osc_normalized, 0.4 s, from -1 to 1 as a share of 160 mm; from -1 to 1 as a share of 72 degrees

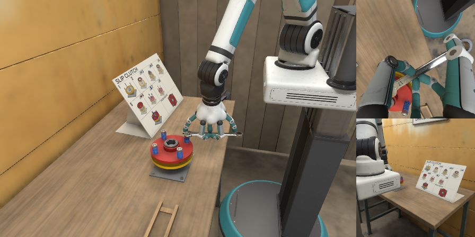R 331 303 116, 3 -15 -99, -23 96 -16, 14, tips 0 -15 132, 90 -29 145, 9 12 133, -8 12 133, -89 -29 145. Base. Camera 216 975 591, 28 -81 -51, -95 -30 -4

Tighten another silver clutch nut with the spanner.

[-0.006, 0.146, -0.001, 0.000, -0.002, -0.225, 1.00, 0.000, 0.000, 0.000, 0.000, 0.000, 0.000, 0.000, 0.000, 0.000, 0.000, 0.000, 0.000, 0.000, 0.000, 0.000, 0.000, 0.000, 0.000]
